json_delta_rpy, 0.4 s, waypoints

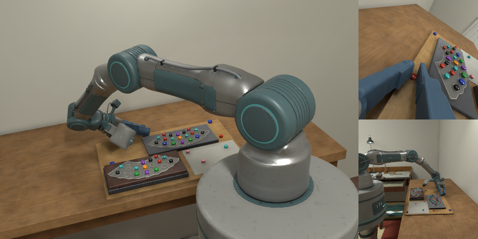R 574 345 27, 36 -80 -48, -86 -49 17, 10. Base. Camera -724 154 755, 88 5 -47, 1 -100 -8

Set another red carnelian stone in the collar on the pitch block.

{"arm": {"position": {"x": -19.4, "y": 2.6, "z": 26.5}, "rotation": {"roll": 0.4, "pitch": -0.1, "yaw": 0.0}, "grip": 0.07}}
